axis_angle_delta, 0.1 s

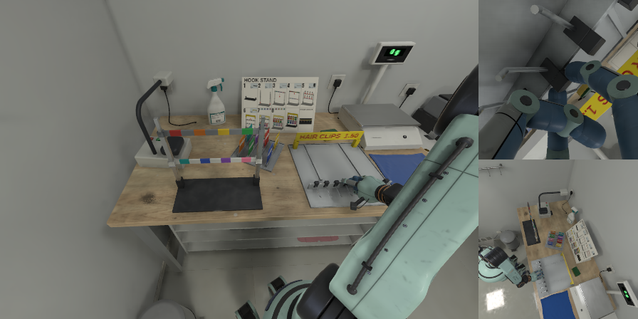R 185 -444 50, 71 -29 -64, 59 -23 77, 24, tips 0 29 102, 15 7 148, -13 7 148. Base. Camera 43 167 626, 60 -37 -71, -52 -85 0

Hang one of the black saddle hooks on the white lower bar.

position: 0.1 0.1 1.6; gripper: 0.9; thumb: 0.0 0.0 0.0; index: -0.7 -0.3 -0.3; middle: 0.8 -0.2 -0.3
base: 0.0 0.0 0.0
